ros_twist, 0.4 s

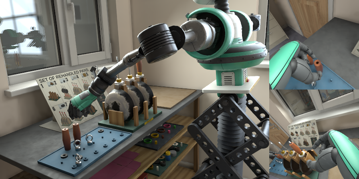R 389 -183 383, 1 88 -47, 100 -2 0, 21, tips 14 22 125, 15 72 126, 6 43 74, -10 40 66, -22 39 59. L 491 466 137, 37 -18 -91, -45 -89 0, 25, tips 15 -19 124, 15 -74 125, 7 -44 74, -10 -40 66, -22 -39 59. Base. Camera -275 1145 490, 55 -80 -25, -83 -56 -6

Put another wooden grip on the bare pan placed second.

right_twist: {linear: {x: 0.000, y: 0.000, z: 0.000}, angular: {x: 0.00, y: 0.00, z: 0.00}}
right_gripper: {position: 0.021}
right_thumb: {thumb_x: 0.000, thumb_y: 0.000, thumb_z: 0.000}
right_index: {index_x: 0.000, index_y: 0.000, index_z: 0.000}
right_middle: {middle_x: 0.000, middle_y: 0.000, middle_z: 0.000}
right_ring: {ring_x: 0.000, ring_y: 0.000, ring_z: 0.000}
right_little: {little_x: 0.000, little_y: 0.000, little_z: 0.000}
left_twist: {linear: {x: 0.027, y: 0.028, z: -0.089}, angular: {x: 0.00, y: 0.00, z: 0.00}}
left_gripper: {position: 0.025}
left_thumb: {thumb_x: 0.000, thumb_y: 0.000, thumb_z: 0.000}
left_index: {index_x: 0.000, index_y: 0.000, index_z: 0.000}
left_middle: {middle_x: 0.000, middle_y: 0.000, middle_z: 0.000}
left_ring: {ring_x: 0.000, ring_y: 0.000, ring_z: 0.000}
left_little: {little_x: 0.000, little_y: 0.000, little_z: 0.000}
cmd_vel: {linear: {x: 0.000, y: 0.000}, angular: {z: 0.000}}
